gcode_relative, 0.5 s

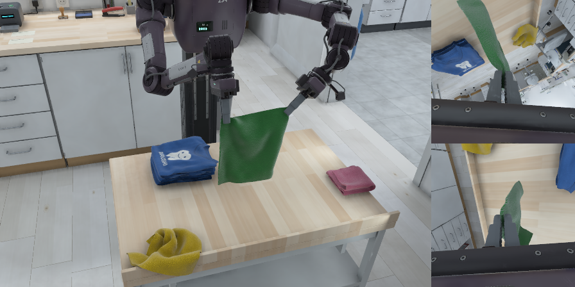R 617 -103 1106, 37 0 -93, -93 1 -37, 4. L 623 96 1108, 13 -74 -66, 85 -26 46, 5. Base. Camera 1580 -431 1713, -79 24 -56, 28 96 2

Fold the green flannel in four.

T1 G91 G1 X-0.3 Y2.3 Z0.4 A-0.1 B-0.1 C0.0 S0.0
T2 G91 G1 X-0.4 Y2.3 Z-0.1 A-0.1 B-0.1 C0.0 S6.6
M100 (base) -62.8 119.5 -0.5
